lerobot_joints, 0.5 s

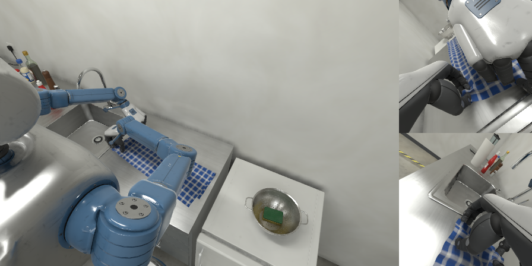R joints 55 -8 -91 64 63 -43 -10, 577 381 83, 0 1 -100, 12 99 1, 51, tips 22 29 177, 34 101 178, 9 102 177, -14 57 94, -30 55 85. L joints 58 45 -81 61 118 -66 -97, 731 352 79, -1 -1 -100, 12 99 -1, 10, tips 24 -62 171, 32 -94 176, 9 -93 175, -14 -57 86, -30 -58 77. Torso joints 641. Camera -10 -437 1149, 63 29 -72, 45 -89 3
{"right_j1.pos": 55.3, "right_j2.pos": -8.3, "right_j3.pos": -90.7, "right_j4.pos": 64.5, "right_j5.pos": 62.8, "right_j6.pos": -42.6, "right_j7.pos": -10.3, "right_grip.pos": 38, "right_thumb_x.pos": 21.9, "right_thumb_y.pos": 28.8, "right_thumb_z.pos": 177.3, "right_index_x.pos": 33.7, "right_index_y.pos": 100.9, "right_index_z.pos": 178.1, "right_middle_x.pos": 8.8, "right_middle_y.pos": 101.7, "right_middle_z.pos": 177.3, "right_ring_x.pos": -13.9, "right_ring_y.pos": 57.3, "right_ring_z.pos": 93.9, "right_little_x.pos": -30.4, "right_little_y.pos": 55.2, "right_little_z.pos": 84.5, "left_j1.pos": 58.1, "left_j2.pos": 44.7, "left_j3.pos": -81.3, "left_j4.pos": 61.2, "left_j5.pos": 117.6, "left_j6.pos": -65.7, "left_j7.pos": -96.6, "left_grip.pos": 8, "left_thumb_x.pos": 23.5, "left_thumb_y.pos": -61.5, "left_thumb_z.pos": 170.6, "left_index_x.pos": 32.4, "left_index_y.pos": -93.6, "left_index_z.pos": 176.1, "left_middle_x.pos": 8.9, "left_middle_y.pos": -92.7, "left_middle_z.pos": 174.9, "left_ring_x.pos": -13.6, "left_ring_y.pos": -57.2, "left_ring_z.pos": 86.1, "left_little_x.pos": -30.0, "left_little_y.pos": -57.8, "left_little_z.pos": 77.0, "t1.pos": 641.0}

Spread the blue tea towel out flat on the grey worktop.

{"right_j1.pos": 54.8, "right_j2.pos": -8.5, "right_j3.pos": -90.7, "right_j4.pos": 63.7, "right_j5.pos": 62.8, "right_j6.pos": -41.7, "right_j7.pos": -10.9, "right_grip.pos": 33, "right_thumb_x.pos": 22.3, "right_thumb_y.pos": 35.1, "right_thumb_z.pos": 176.5, "right_index_x.pos": 33.8, "right_index_y.pos": 101.7, "right_index_z.pos": 178.0, "right_middle_x.pos": 8.9, "right_middle_y.pos": 101.6, "right_middle_z.pos": 177.3, "right_ring_x.pos": -14.0, "right_ring_y.pos": 57.4, "right_ring_z.pos": 93.1, "right_little_x.pos": -30.2, "right_little_y.pos": 55.1, "right_little_z.pos": 84.5, "left_j1.pos": 58.0, "left_j2.pos": 44.6, "left_j3.pos": -81.0, "left_j4.pos": 60.2, "left_j5.pos": 117.6, "left_j6.pos": -66.4, "left_j7.pos": -97.4, "left_grip.pos": 19, "left_thumb_x.pos": 21.2, "left_thumb_y.pos": -48.4, "left_thumb_z.pos": 175.8, "left_index_x.pos": 33.2, "left_index_y.pos": -95.7, "left_index_z.pos": 177.4, "left_middle_x.pos": 8.9, "left_middle_y.pos": -94.6, "left_middle_z.pos": 176.6, "left_ring_x.pos": -14.4, "left_ring_y.pos": -59.2, "left_ring_z.pos": 81.8, "left_little_x.pos": -30.0, "left_little_y.pos": -58.4, "left_little_z.pos": 74.6, "t1.pos": 640.8}
